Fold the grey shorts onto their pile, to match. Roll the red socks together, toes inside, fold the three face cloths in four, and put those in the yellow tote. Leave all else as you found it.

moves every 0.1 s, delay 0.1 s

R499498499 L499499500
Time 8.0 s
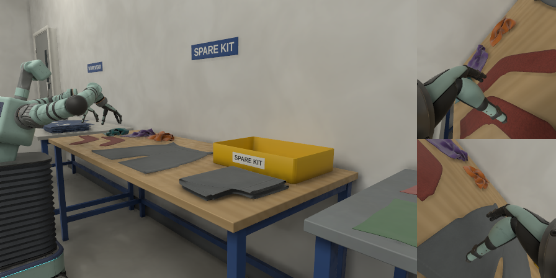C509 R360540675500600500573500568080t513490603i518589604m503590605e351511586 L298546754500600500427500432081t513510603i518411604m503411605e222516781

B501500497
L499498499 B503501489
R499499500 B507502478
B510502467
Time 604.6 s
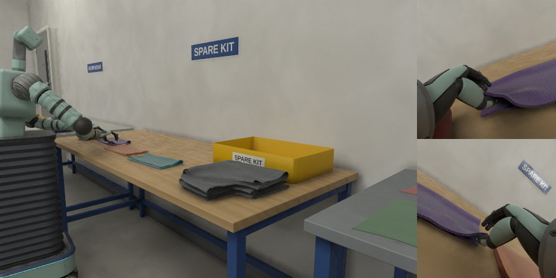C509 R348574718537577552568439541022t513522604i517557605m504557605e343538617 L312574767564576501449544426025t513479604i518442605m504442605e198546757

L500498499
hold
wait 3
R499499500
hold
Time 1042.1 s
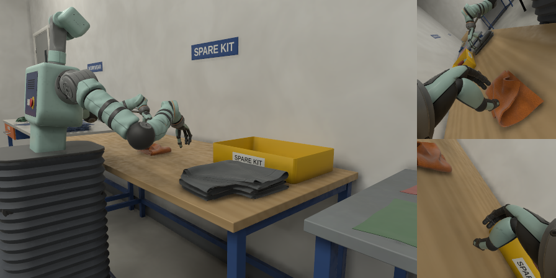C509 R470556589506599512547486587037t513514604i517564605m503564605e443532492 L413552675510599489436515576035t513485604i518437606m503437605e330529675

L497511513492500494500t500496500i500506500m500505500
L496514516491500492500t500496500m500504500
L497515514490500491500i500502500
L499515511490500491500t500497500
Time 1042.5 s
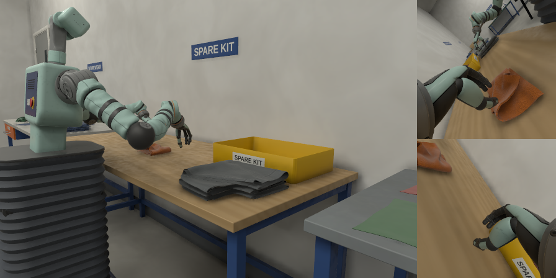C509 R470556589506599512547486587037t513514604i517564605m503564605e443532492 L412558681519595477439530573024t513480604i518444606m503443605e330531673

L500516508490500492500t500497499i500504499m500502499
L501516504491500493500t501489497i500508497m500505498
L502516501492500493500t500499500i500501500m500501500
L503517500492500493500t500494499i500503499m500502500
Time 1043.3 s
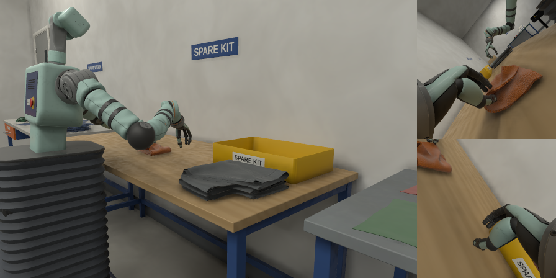C509 R470556589506599512547486587037t513514604i517564605m503564605e443532492 L415571683538580453449560561016t513475604i518446605m503445605e342531668

L502501494499500499500
L501499495499500499500
L500498497
hold
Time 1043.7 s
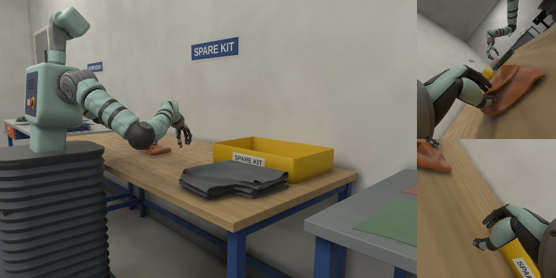C509 R470556589506599512547486587037t513514604i517564605m503564605e443532492 L417573681541576450451565559019t512476605i518445606m503444605e346529667

hold
hold
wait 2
L498498497
hold
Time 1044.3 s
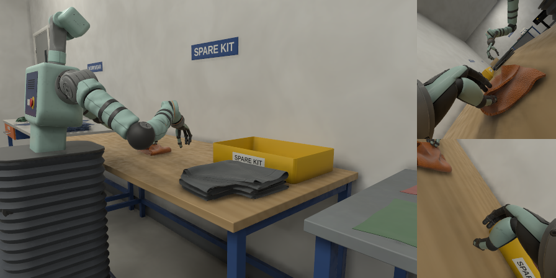C509 R470556589506599512547486587037t513514604i517564605m503564605e443532492 L417573681541576450451565559019t512476605i518445606m503444605e346529667

hold
L498497499
hold
L498498498
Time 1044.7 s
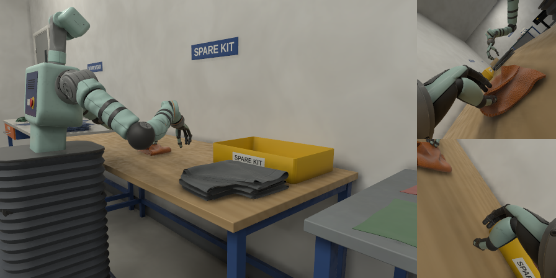C509 R470556589506599512547486587037t513514604i517564605m503564605e443532492 L417573680541576450451565559019t512476605i518445606m503444605e345530667

L499498497
L500498495500499500500
L501499492500498500500
L502499490500498500500
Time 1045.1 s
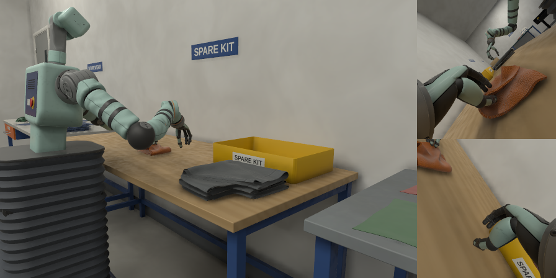C509 R470556589506599512547486587037t513514604i517564605m503564605e443532492 L418573679541577451450564558019t512476605i518445606m503444605e344532666

L501498490500497500500
L500498490500496500500
L499499490500495499500
L497498489500494499500
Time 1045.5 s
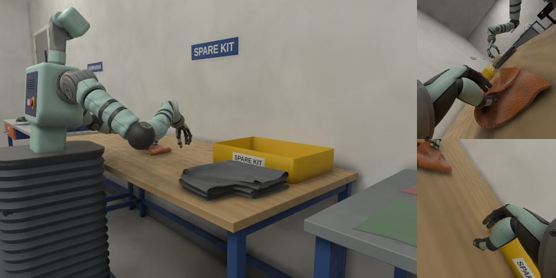C509 R470556589506599512547486587037t513514604i517564605m503564605e443532492 L419573676543577453448564556019t512476605i518445606m503444605e338539663

L496498489500493500500
L495498489499493500500
L495497490499493499500
L495497490500493499500
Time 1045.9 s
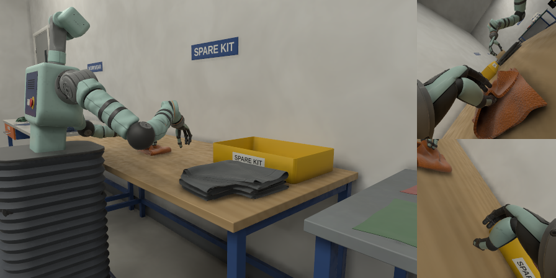C509 R470556589506599512547486587037t513514604i517564605m503564605e443532492 L417572671548577458442564550019t512476605i518445606m503444605e329547659

L496498492500494499500
L497498495499496499500
L498498497
L499498499500499500500
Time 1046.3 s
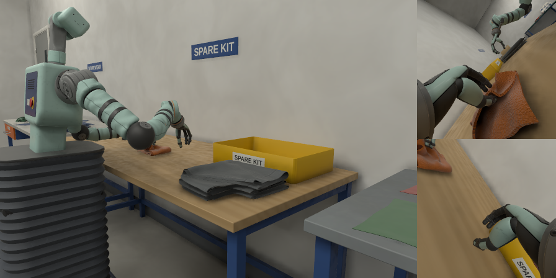C509 R470556589506599512547486587037t513514604i517564605m503564605e443532492 L416572668552576462438565545019t512476605i518445606m503444605e323551655

hold
hold
L498499499
hold
Lt500494500i500506500m500505500
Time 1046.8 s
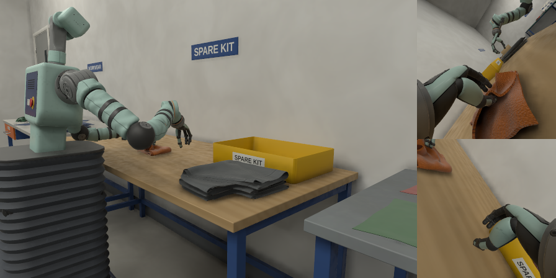C509 R470556589506599512547486587037t513514604i517564605m503564605e443532492 L416572668552577462438564545019t512476605i518445606m503444605e322552655

L499499500
L499500501t500494500i500506500m500505500
L498500501t500494500i500506500m500505500
L497500501t500495500i500506500m500505500
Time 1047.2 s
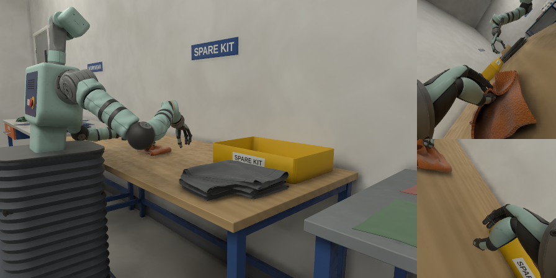C509 R470556589506599512547486587037t513514604i517564605m503564605e443532492 L416572668552577462438564545010t512472605i518449606m503448605e322552655

L497500501t500495500i500507500m500505500
L497500501t500494500i500507499m500505500
Lt500492499i500508498m500505500
Lm500506500
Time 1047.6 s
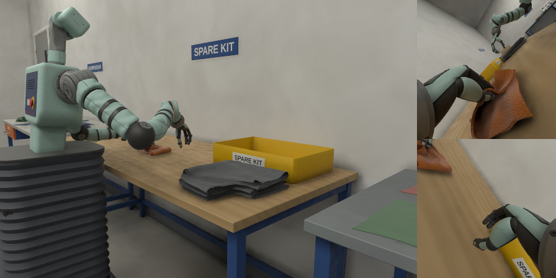C509 R470556589506599512547486587037t513514604i517564605m503564605e443532492 L415573669552577462438564545002t512469606i518454607m503454606e322552655

Lt501496498i499504499m500507499
Lt501490497i499506498m501503498
Lt502484495i498510496m501504497
Lt503478493i498513495m501505496
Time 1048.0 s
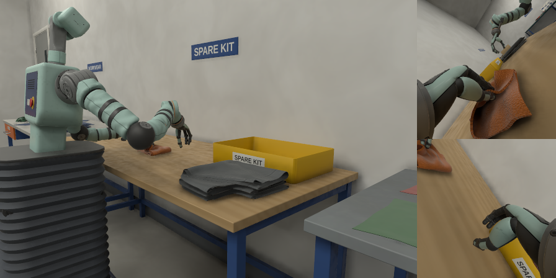C509 R470556589506599512547486587037t513514604i517564605m503564605e443532492 L415573669552577462438564545000t511469606i518456606m503457606e322552655

hold
Lt503479493
L499499500
L500499500
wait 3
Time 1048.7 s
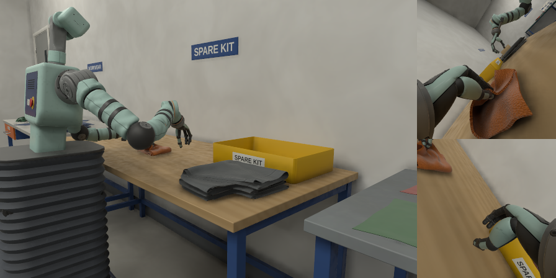C509 R470556589506599512547486587037t513514604i517564605m503564605e443532492 L416573669552577462438564545000t510467606i516455606m503456606e322552655

L497497500500503500500
L496495502500506500500
L495494503500508500500
L494494503500510500500
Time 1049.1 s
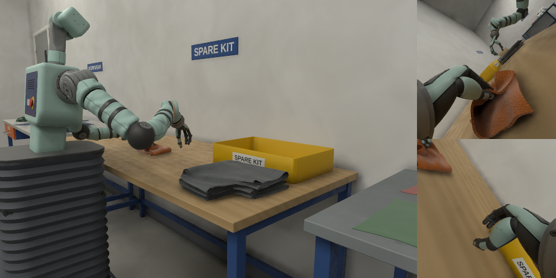C509 R470556589506599512547486587037t513514604i517564605m503564605e443532492 L414572669550577459441564549000t510467606i516455606m503456606e323550657

L494496504500512500500
L494496505500513500500
L494497505500510500500
L495498504500507500500
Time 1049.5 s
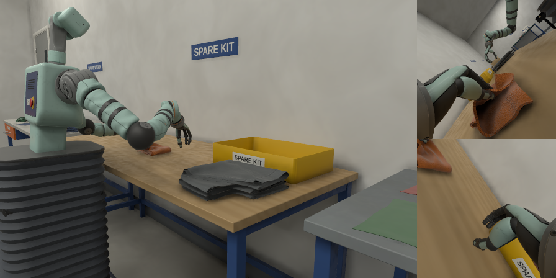C509 R470556589506599512547486587037t513514604i517564605m503564605e443532492 L412571671542576451450565558000t511467606i516455606m503457606e328545662

hold
hold
hold
L500498500502502501500
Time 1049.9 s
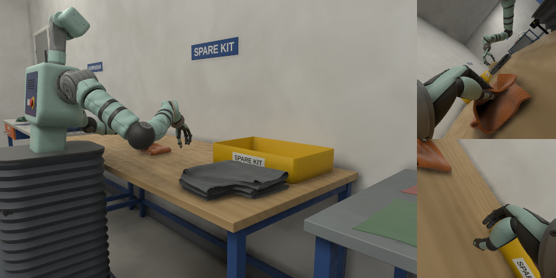C509 R470556589506599512547486587037t513514604i517564605m503564605e443532492 L411571672540576449453565560000t511467606i516455606m503457606e331542664

L501497501504504502500
L501497501505506502500
L502497502507507502500
L503496502508507503500
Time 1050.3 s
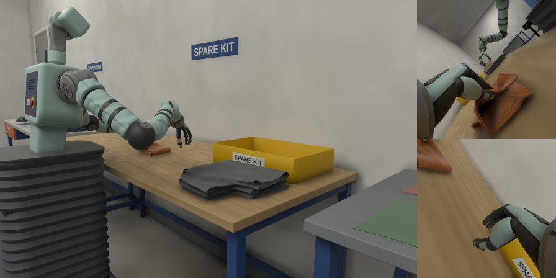C509 R470556589506599512547486587037t513514604i517564605m503564605e443532492 L412571673534580451456560567000t511467606i516455606m503457606e334539665

L503496502507508503500
L502497502507508503500
L502497502508508503500
L502497502508508502500
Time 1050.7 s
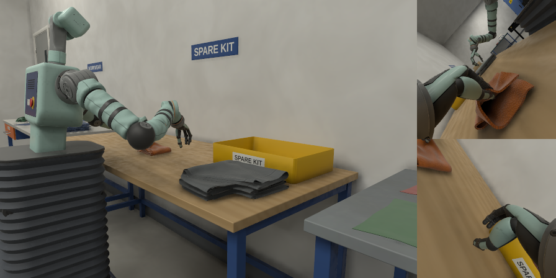C509 R470556589506599512547486587037t513514604i517564605m503564605e443532492 L413570674525587457462550578000t511468606i516455606m503457606e340533667

L502497502508507502500
L502498501508507502500
L502498501508508501500
L501498502508508501500
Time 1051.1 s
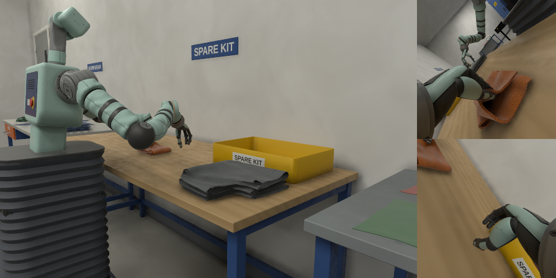C509 R470556589506599512547486587037t513514604i517564605m503564605e443532492 L414570675518592465470539587000t511468606i516455606m503457605e346528668

L501498502508507501500
L501498501509507501500
L501499501508507501500
L501499501506506501500
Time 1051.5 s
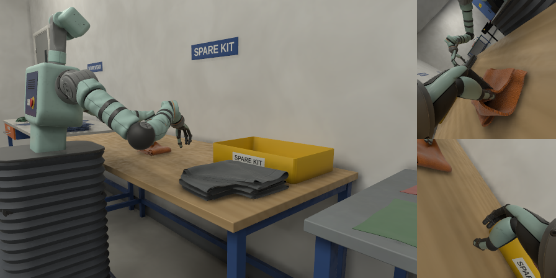C509 R470556589506599512547486587037t513514604i517564605m503564605e443532492 L415571677514596474479529593000t512468606i515455606m503457605e350524668

L500498500505505501500
hold
hold
hold
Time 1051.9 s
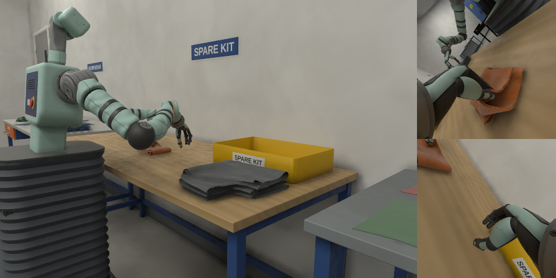C509 R470556589506599512547486587037t513514604i517564605m503564605e443532492 L416571677511597480485522597000t512468606i515455606m503457605e353521667

hold
hold
L497499499
hold
L498498499
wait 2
L498498499499498500500
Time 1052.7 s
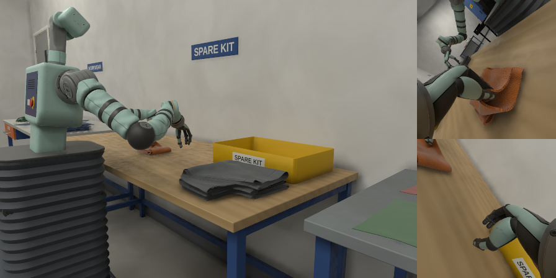C509 R470556589506599512547486587037t513514604i517564605m503564605e443532492 L416571677511597480485522597000t512468606i515455606m503457605e353522667

L498499500498495500500
L498500501497492500500
L497500501496490500500
L497500500496489499500
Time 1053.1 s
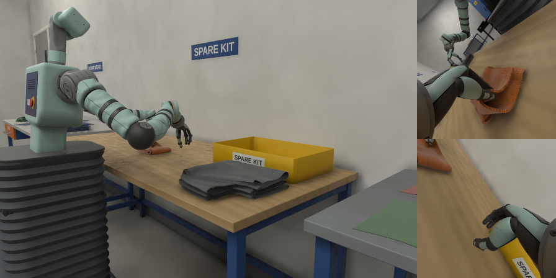C509 R470556589506599512547486587037t513514604i517564605m503564605e443532492 L416571678512597478479524595000t512468606i515455606m503457605e351523667

L498500501496488499500
L498500502496488500500
L498501501496489500500
L498500500496491499500
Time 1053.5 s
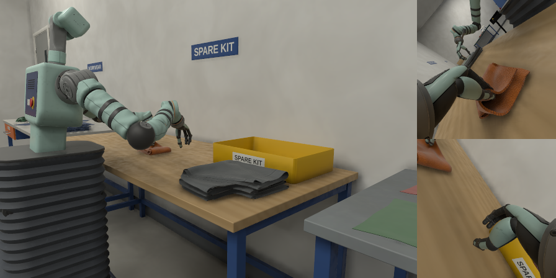C509 R470556589506599512547486587037t513514604i517564605m503564605e443532492 L415572678516595475462530588000t511468606i515455606m503457605e344528668

L498499500497494499500
L498499500499497500500
hold
hold
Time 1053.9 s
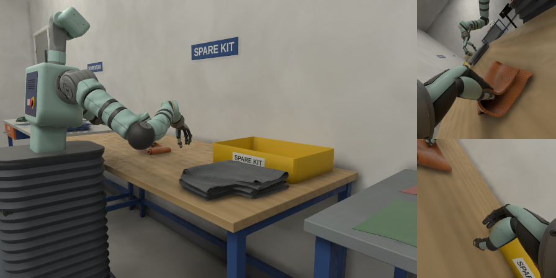C509 R470556589506599512547486587037t513514604i517564605m503564605e443532492 L415572679519594473454533582000t511468606i515455606m503457605e341531668

hold
L499498499500499500500t503486495i502508497m500501498
L498497499t502499498i502497499m500493499
L498497500500499500500t501508499i502487501m500488500
L498496500500498499500t501510498i500487499m500488500
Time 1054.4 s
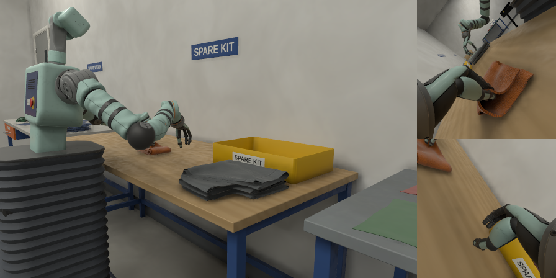C509 R470556589506599512547486587037t513514604i517564605m503564605e443532492 L415572679519594473453533582000t512468606i518455606m503455605e340532668

Lt501510499i500489499
L498497499500499500500t500505500i500497499m500497500
hold
hold
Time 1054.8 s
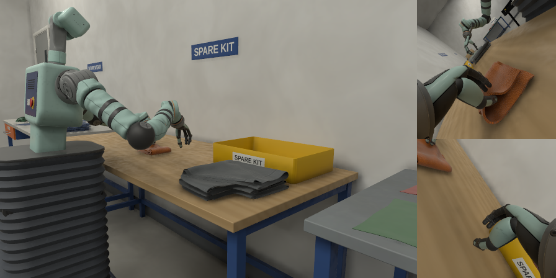C509 R470556589506599512547486587037t513514604i517564605m503564605e443532492 L415571679520594473452533581022t513477604i518443605m503444605e338532669

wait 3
L499498500
L500498500
hold
hold
